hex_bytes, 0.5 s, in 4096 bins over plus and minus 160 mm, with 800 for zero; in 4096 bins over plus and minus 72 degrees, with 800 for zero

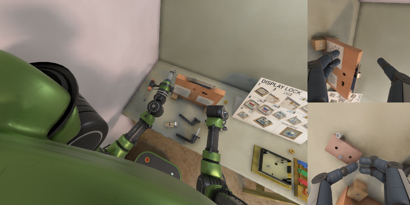R 390 805 284, 4 100 1, -97 4 -25, 2, tips 0 -11 128, 12 9 131, -12 8 130. L 113 601 479, 43 45 78, 9 -88 46, 90, tips 0 54 146, 12 -53 147, -12 -52 147. Base. Camera 825, 0 88 48, 100 0 0

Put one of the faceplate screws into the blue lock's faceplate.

8047F771E800800800FBF8007FB80F8008008008008008008327C97F780A81B7EB491800800800800800800800800800800800800
